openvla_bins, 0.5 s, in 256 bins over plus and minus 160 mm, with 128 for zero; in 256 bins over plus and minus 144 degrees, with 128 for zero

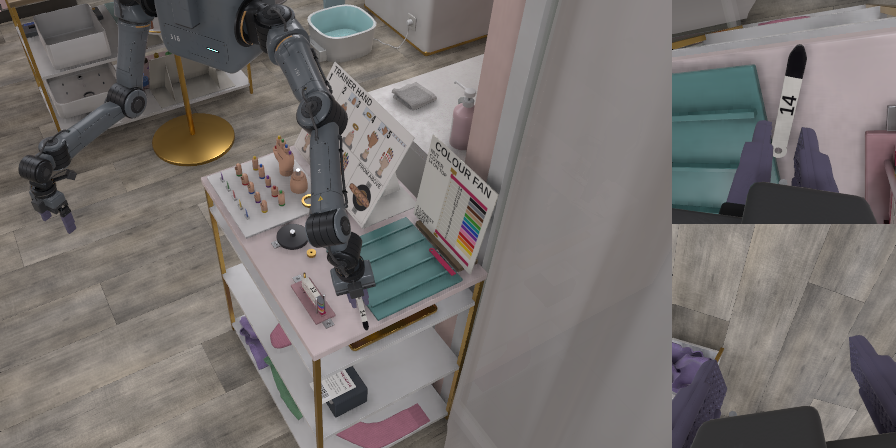R -836 -7 1971, 0 70 71, -86 -36 36, 94. L 57 185 1599, 18 61 77, -97 25 3, 20. Base. Camera 2097, 0 -70 -71

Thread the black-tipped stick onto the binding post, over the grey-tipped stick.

128 128 128 128 128 128 255 132 141 141 128 127 129 54 128 128 128
